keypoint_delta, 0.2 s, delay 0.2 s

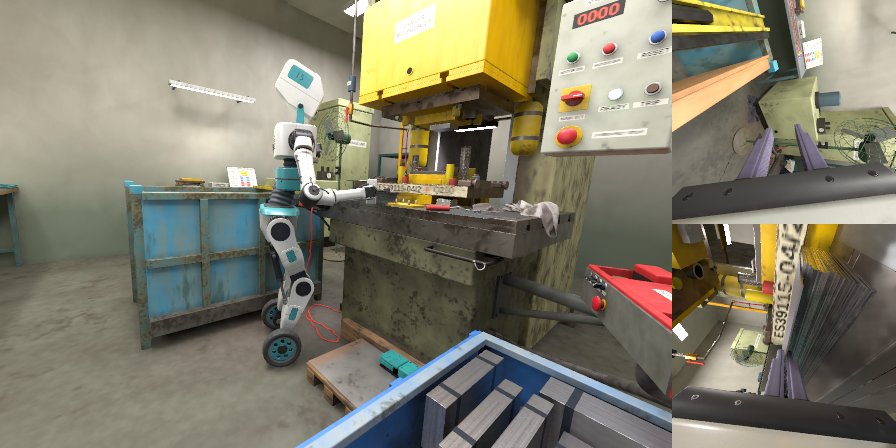R 228 52 1597, 28 0 96, 1 100 0, 2. L -222 -138 2453, -28 37 88, -13 -93 35, 40. Base. Camera 890, 1 16 99, 100 -4 0

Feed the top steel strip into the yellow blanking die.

R500495498501504500501495500 L574482480573496512559497511 B500500500
